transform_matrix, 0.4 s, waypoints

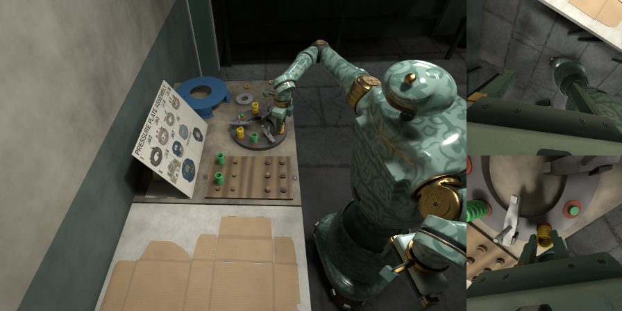R 371 -348 53, 0 0 -100, -61 -79 0, 29. L 284 378 221, 0 0 -100, 0 -100 0, 110. Base. Camera 633 543 925, -3 -66 -75, -99 14 -8
right matrix: 0.791 -0.612 0.002 0.371 -0.612 -0.791 0.001 -0.348 0.001 -0.002 -1.000 0.053; gripper: 0.029
left matrix: 1.000 0.001 0.001 0.284 0.001 -1.000 0.000 0.378 0.001 0.000 -1.000 0.221; gripper: 0.110
base: 0.000 0.000 0.000

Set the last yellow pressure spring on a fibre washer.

right matrix: 0.791 -0.612 0.001 0.372 -0.612 -0.791 0.001 -0.348 0.001 -0.001 -1.000 0.053; gripper: 0.040
left matrix: 1.000 0.001 0.001 0.284 0.001 -1.000 0.000 0.378 0.001 0.000 -1.000 0.220
